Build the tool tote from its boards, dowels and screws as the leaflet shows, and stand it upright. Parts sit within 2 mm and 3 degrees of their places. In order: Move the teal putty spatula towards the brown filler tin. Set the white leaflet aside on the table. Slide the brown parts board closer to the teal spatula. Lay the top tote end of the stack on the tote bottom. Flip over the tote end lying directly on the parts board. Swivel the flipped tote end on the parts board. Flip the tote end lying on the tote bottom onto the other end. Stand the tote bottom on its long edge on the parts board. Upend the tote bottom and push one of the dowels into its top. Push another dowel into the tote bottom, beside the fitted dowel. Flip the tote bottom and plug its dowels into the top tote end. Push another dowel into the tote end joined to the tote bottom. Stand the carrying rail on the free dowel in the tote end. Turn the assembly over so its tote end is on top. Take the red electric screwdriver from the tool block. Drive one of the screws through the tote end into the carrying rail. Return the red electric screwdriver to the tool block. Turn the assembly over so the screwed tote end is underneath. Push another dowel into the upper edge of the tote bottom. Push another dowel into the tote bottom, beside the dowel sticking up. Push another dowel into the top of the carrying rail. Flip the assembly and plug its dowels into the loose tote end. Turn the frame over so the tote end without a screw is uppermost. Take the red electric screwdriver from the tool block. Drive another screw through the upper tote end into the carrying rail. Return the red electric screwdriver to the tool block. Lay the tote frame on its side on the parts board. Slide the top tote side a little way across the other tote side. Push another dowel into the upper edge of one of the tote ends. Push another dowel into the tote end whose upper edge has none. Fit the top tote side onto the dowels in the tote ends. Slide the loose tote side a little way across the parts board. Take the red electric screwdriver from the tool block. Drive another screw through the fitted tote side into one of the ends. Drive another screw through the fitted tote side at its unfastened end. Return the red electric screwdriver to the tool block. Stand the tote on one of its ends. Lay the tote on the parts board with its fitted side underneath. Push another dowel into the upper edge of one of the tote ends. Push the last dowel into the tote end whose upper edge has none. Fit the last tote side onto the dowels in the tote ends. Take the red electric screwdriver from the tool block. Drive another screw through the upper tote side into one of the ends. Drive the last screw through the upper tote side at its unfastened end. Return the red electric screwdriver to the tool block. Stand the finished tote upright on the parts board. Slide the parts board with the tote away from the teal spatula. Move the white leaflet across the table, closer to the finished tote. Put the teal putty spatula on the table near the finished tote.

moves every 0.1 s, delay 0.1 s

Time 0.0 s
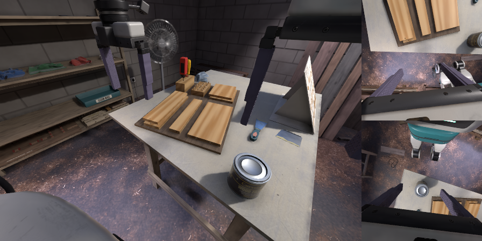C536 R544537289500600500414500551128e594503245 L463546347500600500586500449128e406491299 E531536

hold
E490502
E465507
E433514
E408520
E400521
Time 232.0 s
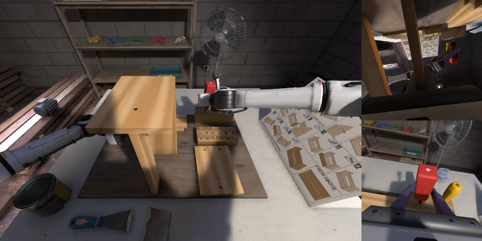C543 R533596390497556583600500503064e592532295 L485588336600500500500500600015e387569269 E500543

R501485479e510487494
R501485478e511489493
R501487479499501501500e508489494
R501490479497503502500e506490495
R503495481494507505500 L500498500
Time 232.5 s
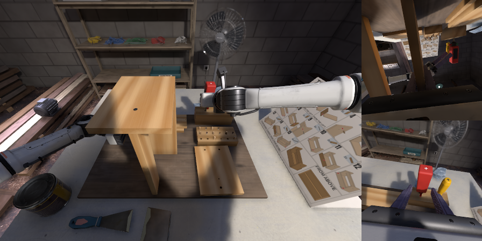C543 R533589379498557582600501502064e598526291 L485588336600500500500500600015e387569269 E500543

R503501483491511508460 L500496500
R504508485489515511460 L500493500
R504513486487518513460 L500489499497500500500
R504514486485520514500 L501486495487500500500
R503514486485520514465 L502483491477500499500
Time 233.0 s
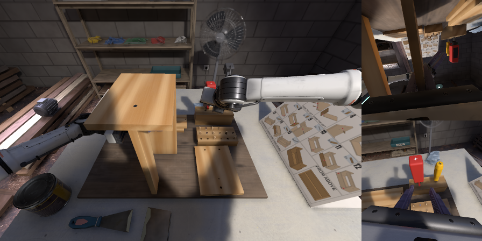C543 R535592370505573569595518474042e598526291 L485585335600501501499503600015e386568269 E500543

R503514486485519514500 L503481488471501499500
R504514486485519514500e499503501 L503481487467501499500
R503514486485519514500 L503483486466501500500
R502513485486519514500 L503484486466501500500
R502513485486519514500 L503487486466500499500
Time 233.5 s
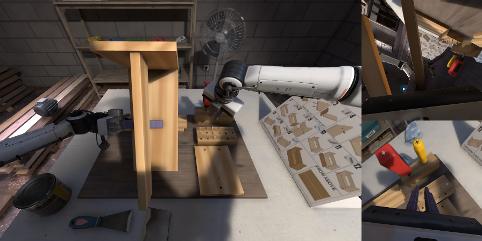C543 R537600362504590543571528435018e597529292 L486577328600501500500559580015e381561266 E500543

R502513486485519514500 L504492486467500499500e493488496
R501512486485520514500 L504496485467501500500
R501512486485520514500 L503497486467501500500
R501511486486519514500 L503498486468500500500
R500511486486519514500 L503498486468500500500
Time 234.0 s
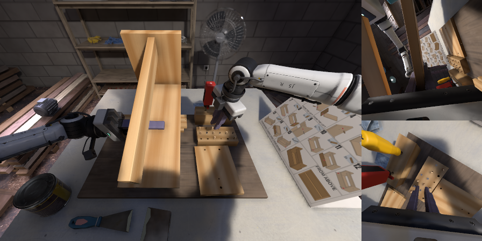C543 R537606354489598517534519408018e599535292 L488574321600501500499597525015e377555264 E500543

R500510487486518513500 L504498486468500499500
R500509489487516512500 L504498486469500499500
R500506492491512509500 L503498486469501500500e496490497
R500504494494508506500 L503498485469501500500e497490498
L503498486469500500500e497492497
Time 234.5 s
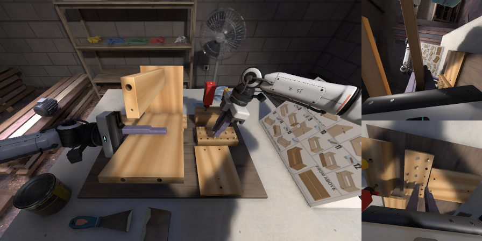C543 R537611348471596501503502400018e603541289 L490574313600500500500591459015e374551261 E500543

L503499486469500500500
L504499486470500499500
L504500486470500499500
L503501485470501499500
L503502486470501500500
